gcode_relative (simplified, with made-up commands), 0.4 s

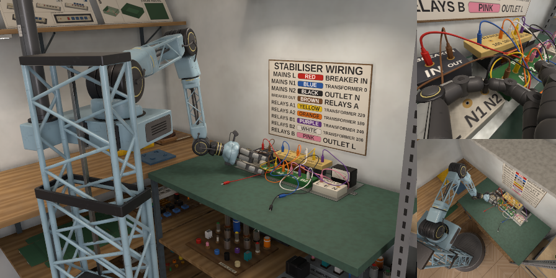R 728 -219 896, 42 -86 -27, -89 -45 4, 5, tips 0 -16 157, 30 94 176, 0 12 159, -30 96 176. Camera -857 -792 1505, 85 45 -29, 45 -89 -5

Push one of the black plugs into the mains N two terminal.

G91 G1 X0.0 Y0.1 Z0.0 A0.0 B0.0 C0.0 S4.0
M100 (thumb) 0.0 -18.4 8.9
M100 (index) 0.0 18.4 -10.1
M100 (middle) 0.0 26.5 13.0
M100 (ring) 0.0 17.8 -10.4
